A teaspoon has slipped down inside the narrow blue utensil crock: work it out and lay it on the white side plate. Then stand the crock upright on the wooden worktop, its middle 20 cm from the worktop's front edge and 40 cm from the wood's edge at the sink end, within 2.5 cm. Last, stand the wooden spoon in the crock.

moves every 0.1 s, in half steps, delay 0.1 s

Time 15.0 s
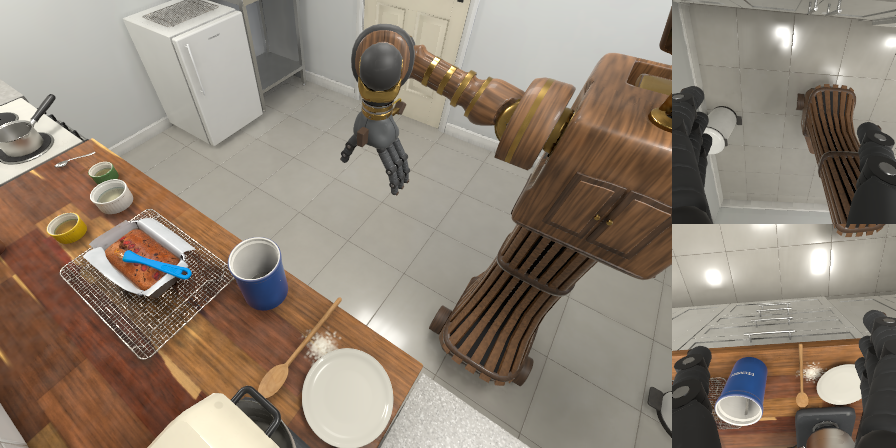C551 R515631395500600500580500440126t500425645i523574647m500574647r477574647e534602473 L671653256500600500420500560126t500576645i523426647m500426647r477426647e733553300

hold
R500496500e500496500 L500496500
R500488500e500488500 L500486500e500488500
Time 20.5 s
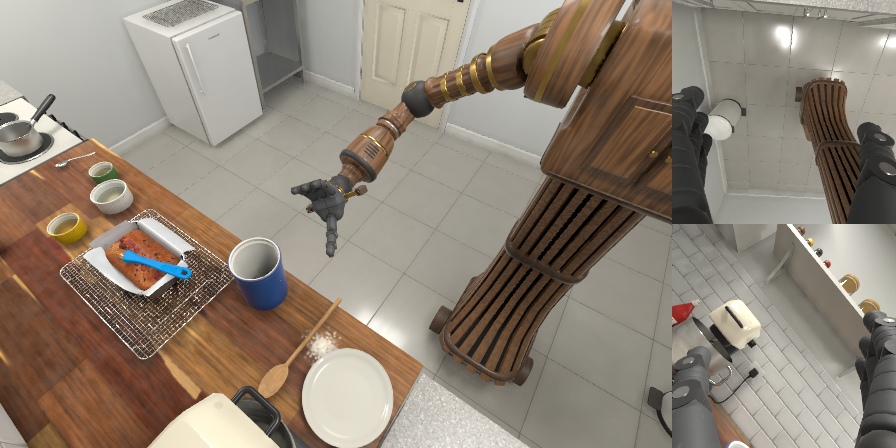C551 R485640364473448419467426559126t500425645i523574647m500574647r477574647e557638467 L671609256500600500420500560126t500576645i523426647m500426647r477426647e732509299

R492534489472540467500
R491534487472540467500
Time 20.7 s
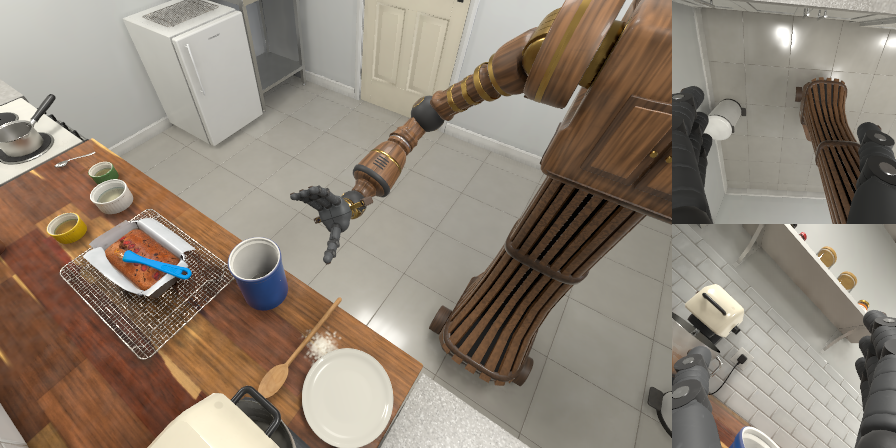C551 R484644363455444431469437571126t500425645i523574647m500574647r477574647e565646462 L671609256500600500420500560126t500576645i523426647m500426647r477426647e732509299

R492534484471540466500
R493534481471540466500
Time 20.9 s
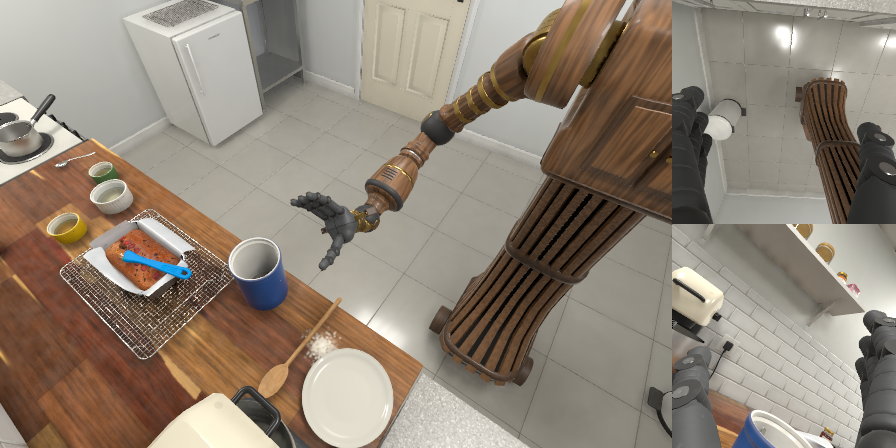C551 R482647361438443446473450582126t500425645i523574647m500574647r477574647e572653454 L671609256500600500420500560126t500576645i523426647m500426647r477426647e732509299

R493534481473538465500
R492532480473538462500
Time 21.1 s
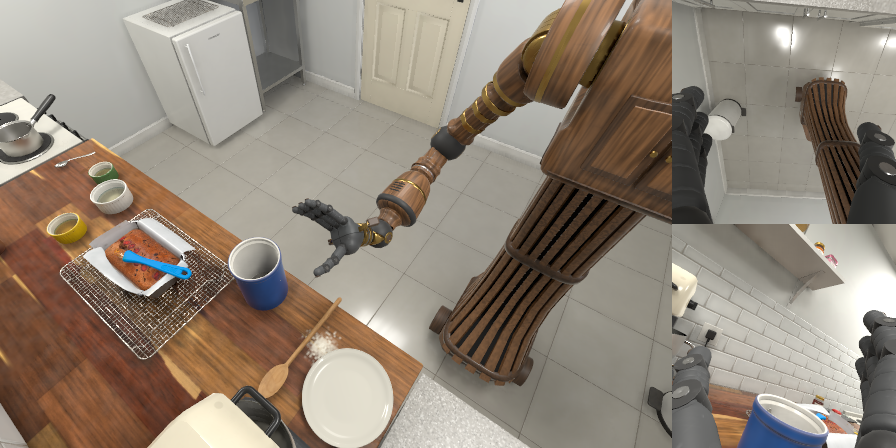C551 R481652359421449466482465592126t500425645i523574647m500574647r477574647e579659445 L671609256500600500420500560126t500576645i523426647m500426647r477426647e732509299

R490530480473538460500
R490528480473536460500
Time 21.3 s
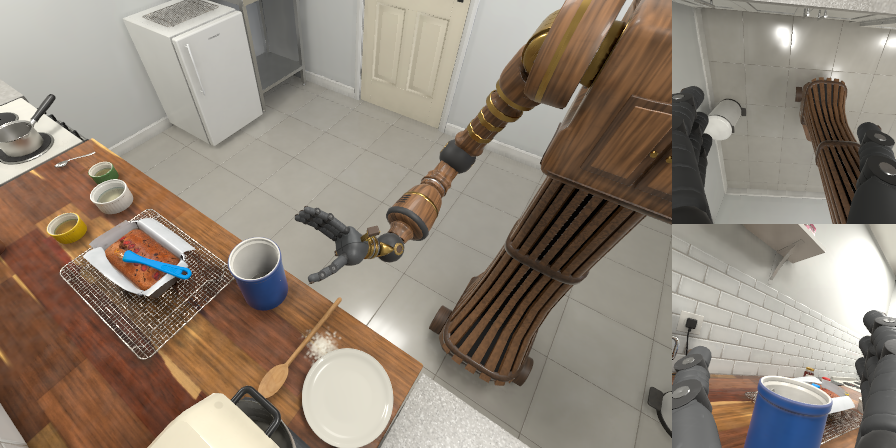C551 R480655358412457479489475596126t500425645i523574647m500574647r477574647e584663436 L671609256500600500420500560126t500576645i523426647m500426647r477426647e732509299

R489530479474536459500
R487530480476536458500
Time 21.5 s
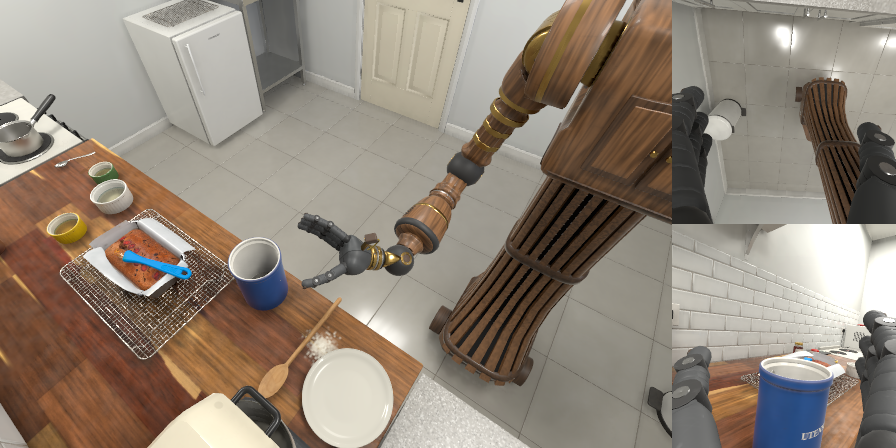C551 R478659356405469495499486599126t500425645i523574647m500574647r477574647e587665425 L671609256500600500420500560126t500576645i523426647m500426647r477426647e732509299

R488530481477534456500
R488530481478532453500
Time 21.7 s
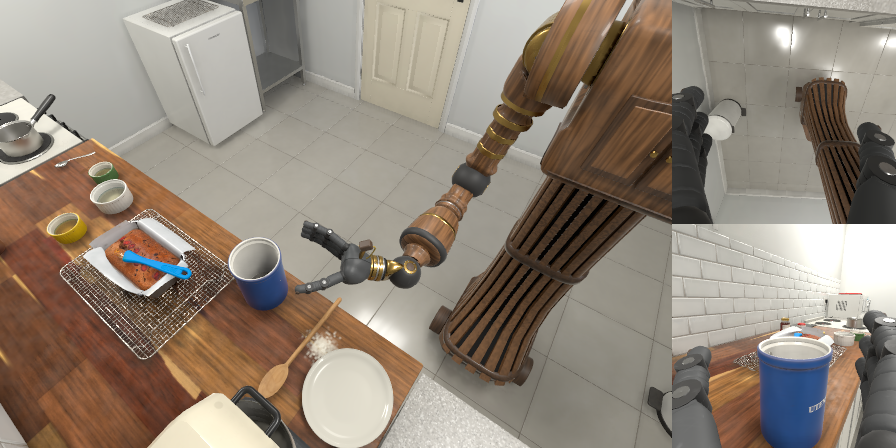C551 R477662354402485510511494599126t500425645i523574647m500574647r477574647e587665416 L671609256500600500420500560126t500576645i523426647m500426647r477426647e732509299

R489528483480530454500
R491522487484524461500
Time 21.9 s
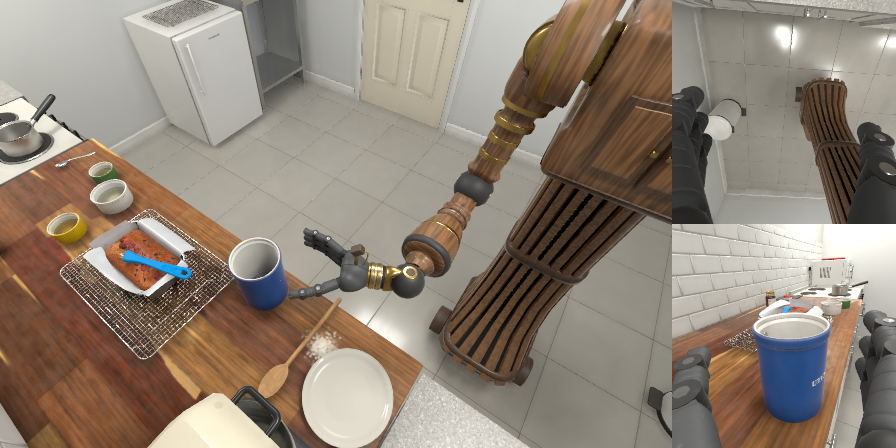C551 R476666353402503521521498598126t500425645i523574647m500574647r477574647e585664408 L671609256500600500420500560126t500576645i523426647m500426647r477426647e733509299

R494514489490518472500
R497506495494510485500
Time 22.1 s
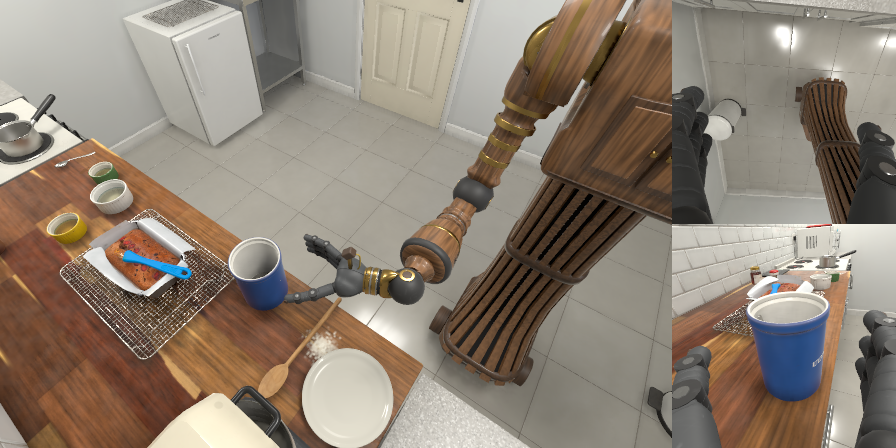C551 R475668351406516529529500596126t500425645i523574647m500574647r477574647e583662403 L671609256500600500420500560126t500576645i523426647m500426647r477426647e733509299

hold
hold
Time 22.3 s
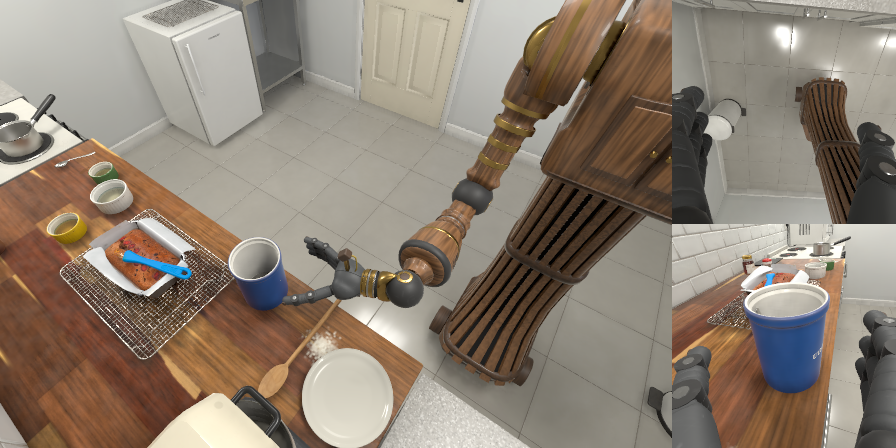C551 R475669351406517529529500596126t500425645i523574647m500574647r477574647e582662402 L671609256500600500420500560126t500576645i523426647m500426647r477426647e733509299

hold
hold
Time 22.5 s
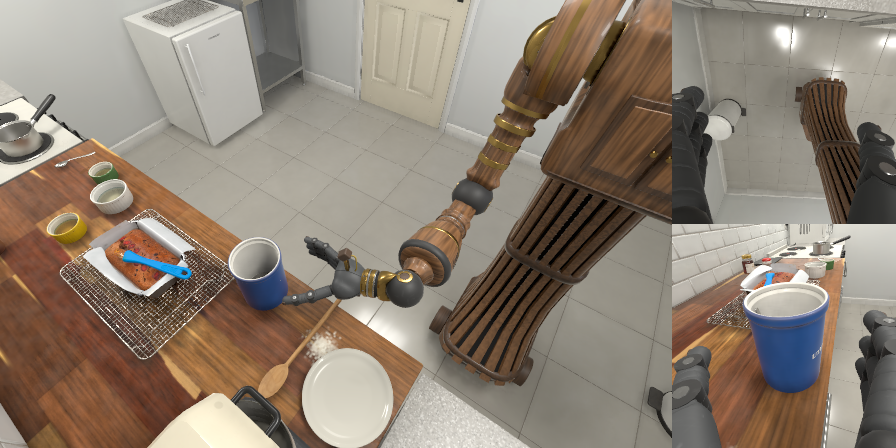C551 R475668351406517529529500596126t500425645i523574647m500574647r477574647e582662402 L671609256500600500420500560126t500576645i523426647m500426647r477426647e733509299

R489514506
R476530510
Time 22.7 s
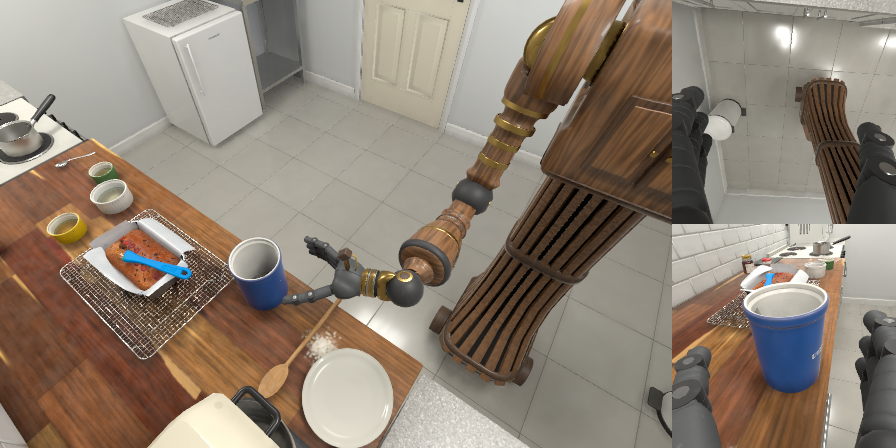C551 R473671352406517529529500596126t500425645i523574647m500574647r477574647e582662402 L671609256500600500420500560126t500576645i523426647m500426647r477426647e733509299

R466546513
R460554514
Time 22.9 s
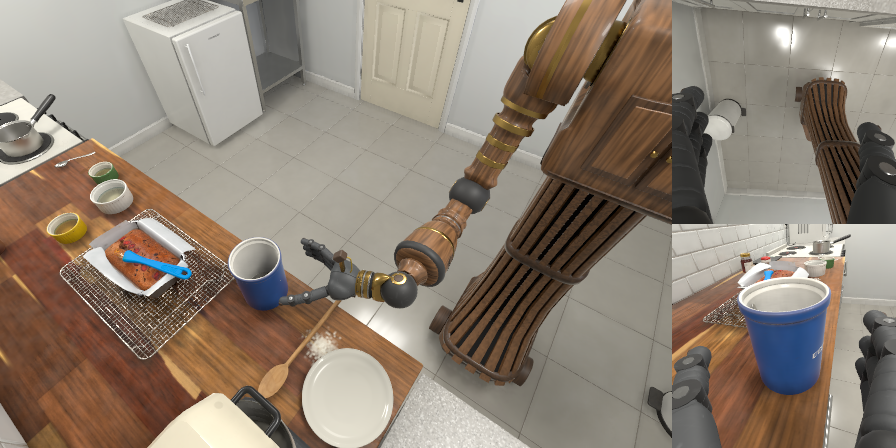C551 R469676353406517529529500596126t500425645i523574647m500574647r477574647e579661403 L671609256500600500420500560126t500576645i523426647m500426647r477426647e733509299

R456552516
R456544514
